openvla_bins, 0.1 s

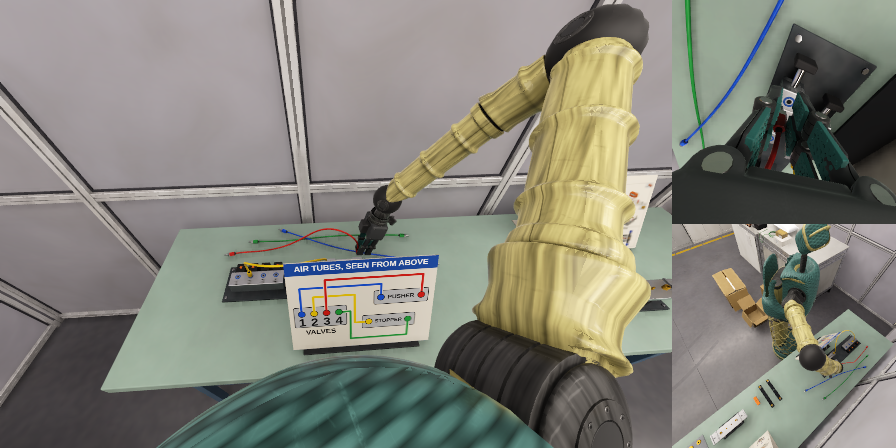R 101 88 917, -23 70 67, 16 71 -68, 16. Base. Head -30 46. Camera 835, 0 -69 -72

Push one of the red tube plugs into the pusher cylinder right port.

128 129 128 128 128 128 1 128 128 128 128 128
